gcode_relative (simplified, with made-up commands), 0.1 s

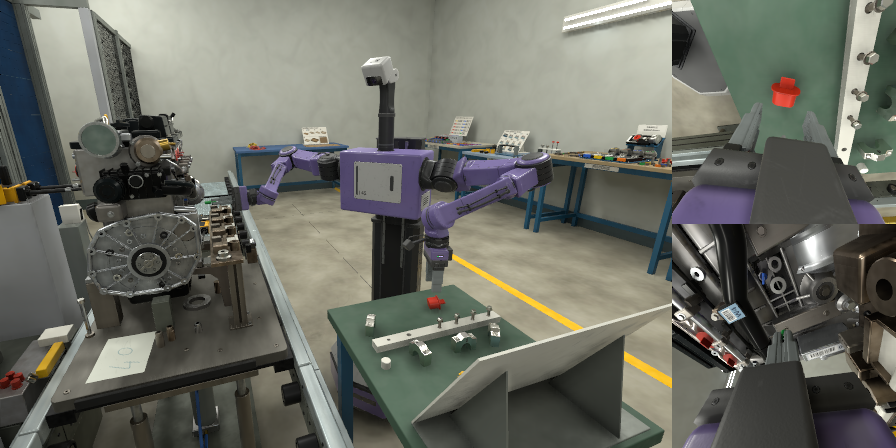R 462 -528 265, 86 -52 1, 13 20 -97, 3. L 378 305 86, 0 0 -100, 86 51 -1, 60. Base. Camera 1359 552 587, -82 -49 -30, -51 86 -2

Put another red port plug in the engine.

T1 G91 G1 X-5.3 Y-12.8 Z-3.6 A0.3 B-0.2 C-1.6 S0.0
